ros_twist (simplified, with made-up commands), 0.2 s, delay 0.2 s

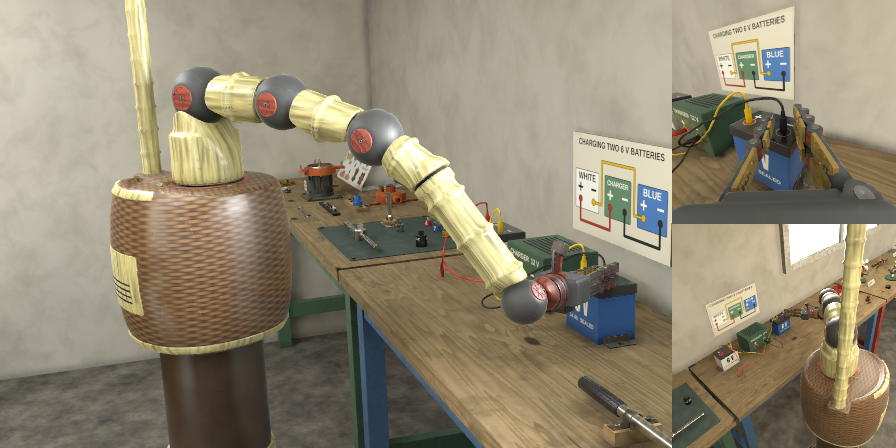R 599 -629 148, 98 19 -5, 19 -98 2, 31. Base. Camera -697 -1695 643, 52 83 -22, 84 -54 -6

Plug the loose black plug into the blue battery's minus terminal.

twist: {linear: {x: -0.071, y: -0.010, z: 0.013}, angular: {x: -0.02, y: 0.01, z: 0.00}}
gripper: {position: 0.031}
cmd_vel: {linear: {x: 0.000, y: 0.000}, angular: {z: 0.00}}
